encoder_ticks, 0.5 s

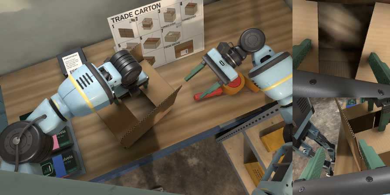R joints 69 62 -50 86 138 -96 -81, 414 -299 310, -28 84 -46, 95 31 0, 64. L joints 102 -7 -94 61 94 -87 86, 483 -95 221, 1 0 -100, 31 -95 1, 110. Torso joints 507. Base. Camera 189 -76 967, 33 -9 -94, -27 -96 -1
2835,2756,1483,3025,3618,956,1132,64,3213,1964,981,2741,3113,1056,3026,110,507,0,0,2048

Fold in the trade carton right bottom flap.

2858,2644,1476,2950,3568,903,1082,36,3209,1966,979,2744,3111,1060,3028,110,507,0,0,2048
